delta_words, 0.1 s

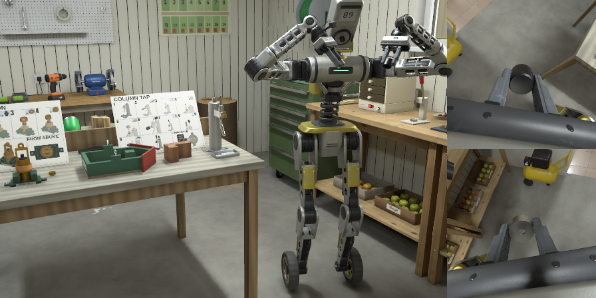R 475 153 1850, 54 74 -39, -58 0 -81, 35. L 686 154 1873, -44 75 -50, -75 0 66, 33. Base. Camera 580, 0 27 96, 100 1 0

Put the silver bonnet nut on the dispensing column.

R near 1 close 10 L near 1 tipaway 0 close 10 B470500513
